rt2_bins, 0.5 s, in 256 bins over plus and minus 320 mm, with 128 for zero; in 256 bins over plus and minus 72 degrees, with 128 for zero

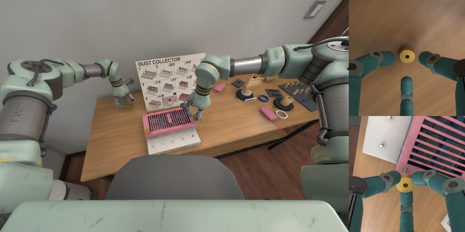R 454 -98 139, -3 8 -100, 100 9 -2, 18, tips 0 -18 146, 13 8 145, -16 9 146. L 624 307 49, 0 0 -100, -7 -100 0, 36, tips 0 26 147, 23 -13 147, -23 -13 146. Base. Head 0 52. Camera 102 1 589, 61 0 -79, 0 -100 0

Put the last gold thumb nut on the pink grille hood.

0 128 128 128 128 128 128 249 128 128 128 128 128 128 128 128 128 128 128 121 128 128 128 215 128 126 128 126 129 128 132 130 128 128 128 128 128 128
